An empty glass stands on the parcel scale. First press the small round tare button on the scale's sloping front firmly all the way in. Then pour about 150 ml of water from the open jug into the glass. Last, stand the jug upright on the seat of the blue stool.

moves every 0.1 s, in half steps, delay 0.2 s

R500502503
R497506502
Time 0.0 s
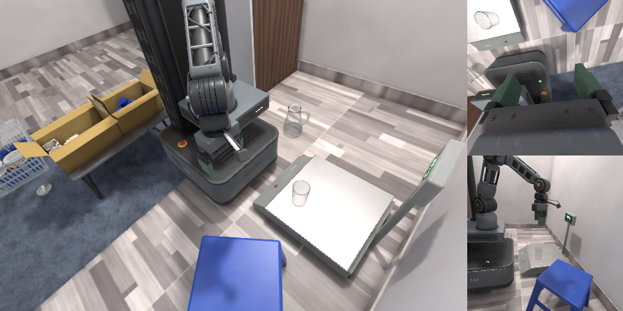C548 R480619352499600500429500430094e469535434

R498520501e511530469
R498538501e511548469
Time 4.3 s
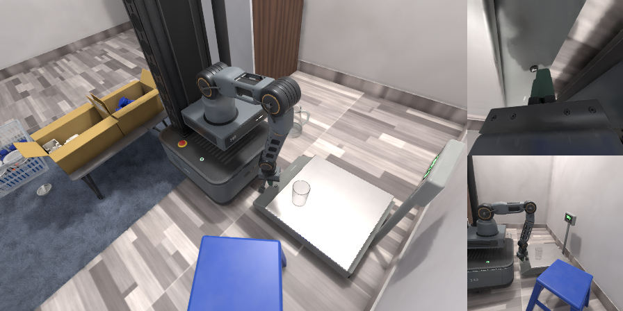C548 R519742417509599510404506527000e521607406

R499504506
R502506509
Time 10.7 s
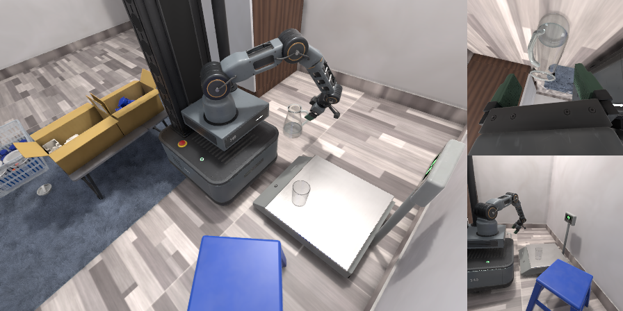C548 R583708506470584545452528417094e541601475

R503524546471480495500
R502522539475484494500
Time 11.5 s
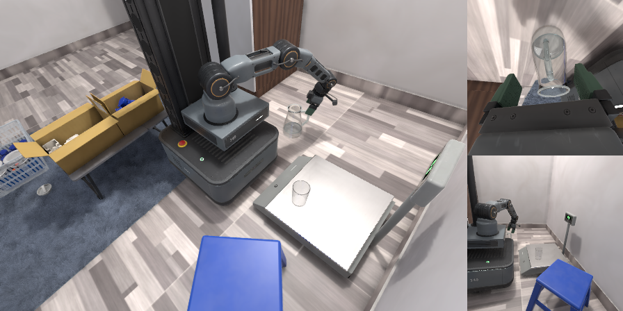C548 R585716521467594509473500404094e538617492

hold
hold
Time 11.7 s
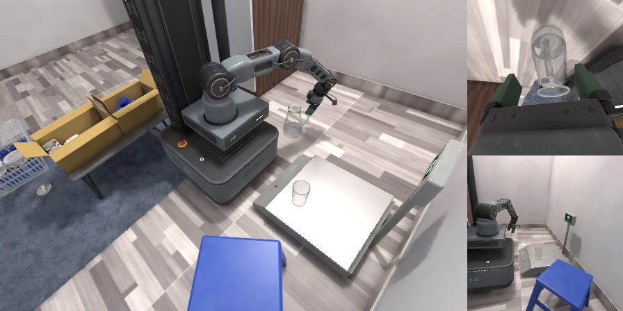C548 R585716521467594509474500403094e538617492

hold
R496502498
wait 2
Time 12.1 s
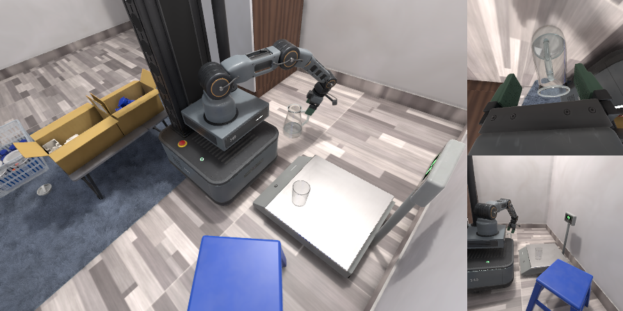C548 R585716521467594509474500403094e538617492

hold
R498516497500500500460
R498532494499498498460
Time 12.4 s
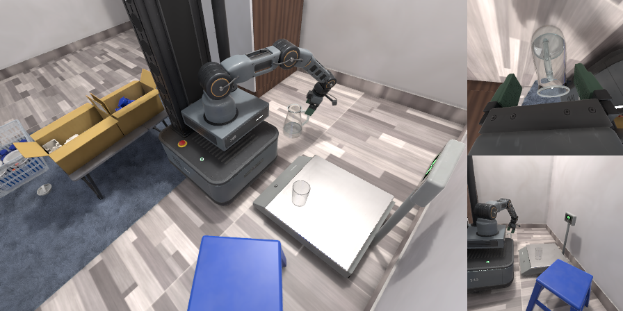C548 R584716521467594509474500403094e538616492

R495544491499496498460
R494546492
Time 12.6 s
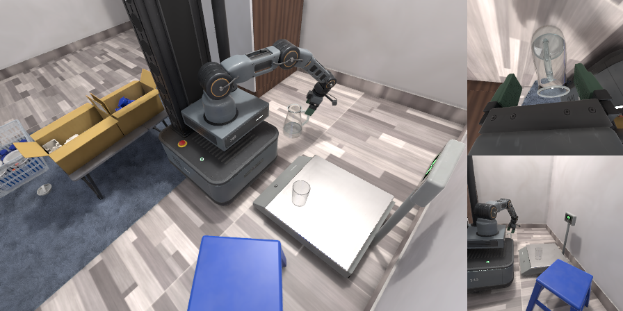C548 R584718521467594509474500403094e538619491

R494546495
R493540498498500501460
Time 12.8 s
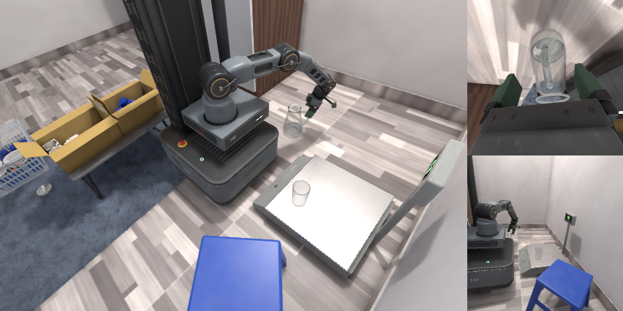C548 R584723520467594508476500403088e538623491

R494534499500500500460
R494528499500500500460
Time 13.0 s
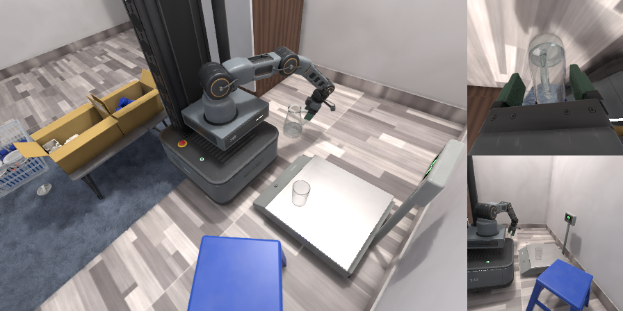C548 R584727519467594508476500403070e538627491

R497518500500500500460
R497508500500500500460
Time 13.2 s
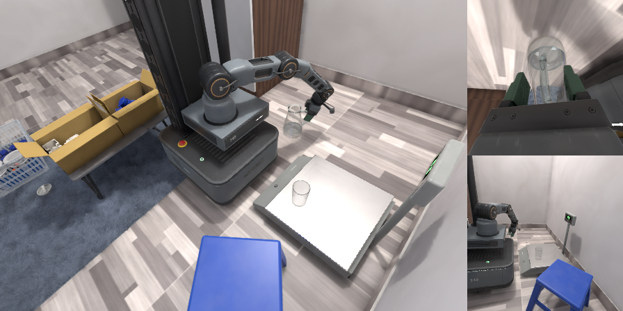C548 R583731519467594508476500403054e538630491

R497500500499500498460
R497500500499500498466
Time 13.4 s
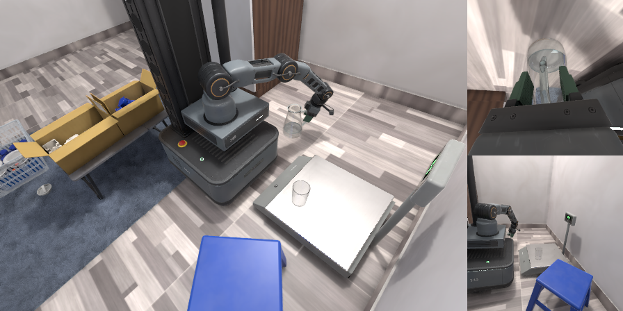C548 R583732519467594508476500403038e537632491

hold
hold
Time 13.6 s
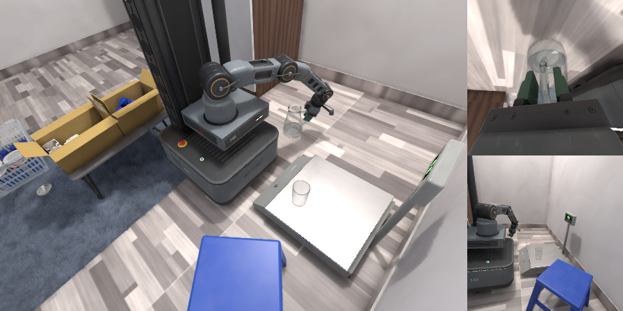C548 R583732519467594508476500403020e537631491

hold
R499480493500494497500
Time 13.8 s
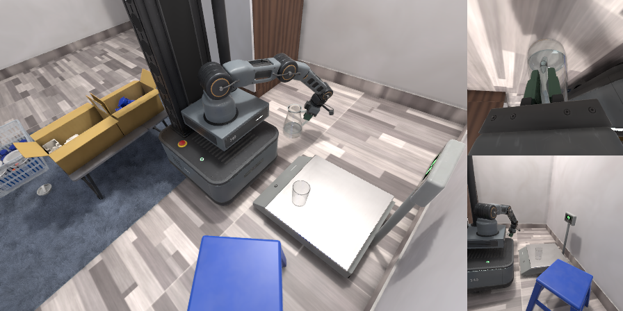C548 R583732520467594508476499403013e537631491

R499456483499488493500
R501426469498482491500
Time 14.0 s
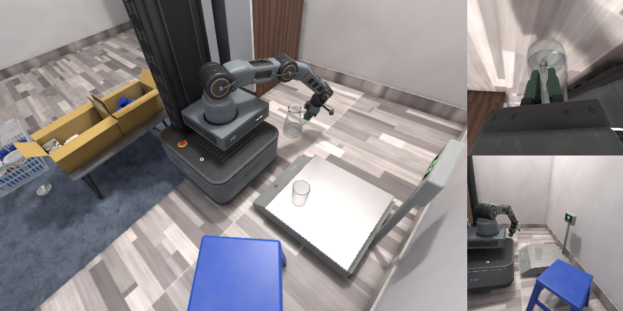C548 R583732519467594508476500403013e538629491

R499404453498478494500
R497404434499474493500
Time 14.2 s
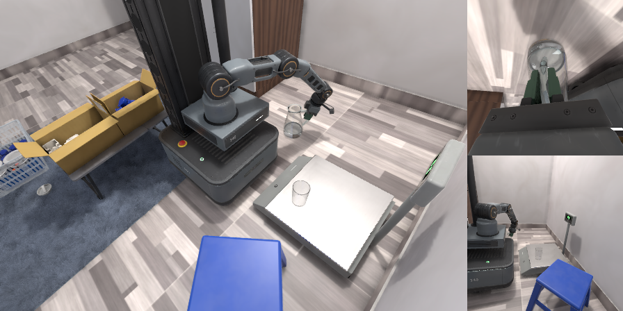C548 R583727517472596505482500402013e538619491

R495414418499472493500
R491430403499472496500
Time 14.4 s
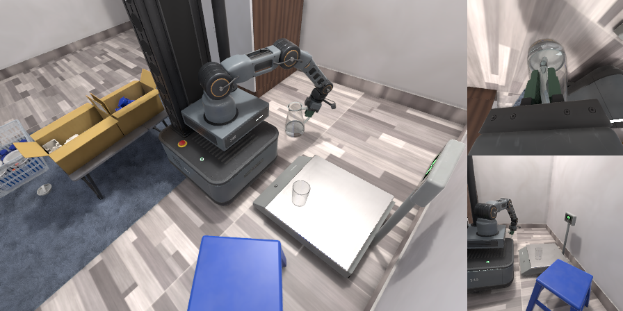C548 R583717512475597502490500400013e537606489

R490438399500472497500
R489444397500474497500
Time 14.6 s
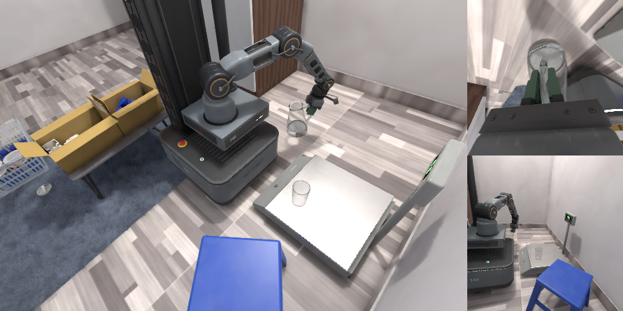C548 R583709502479598499501499400013e536595484

R489444395500474497500
R489444395500474497500
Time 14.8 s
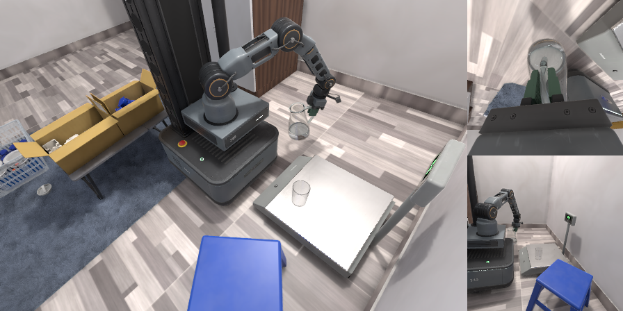C548 R581704492482598498512500401013e535588479

R492446395500474497500
R490448393502474493500
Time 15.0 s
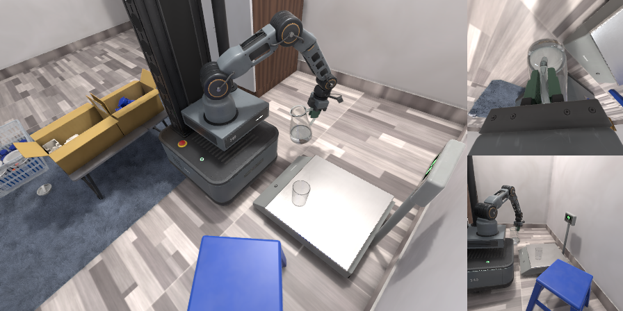C548 R580698481485599497521500402013e532581473

R490452393504474489500
R488454390506476485500
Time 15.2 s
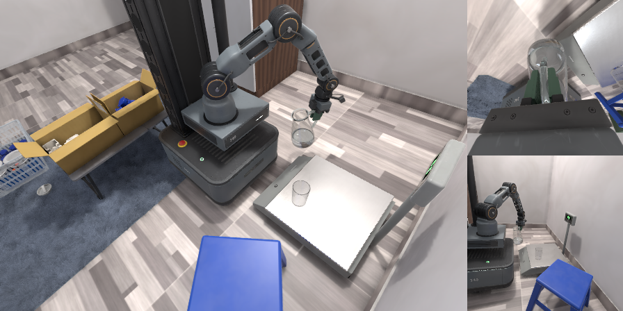C548 R579693470488599496531500405013e529575467

R489460392508478481500
R488466393510480477500
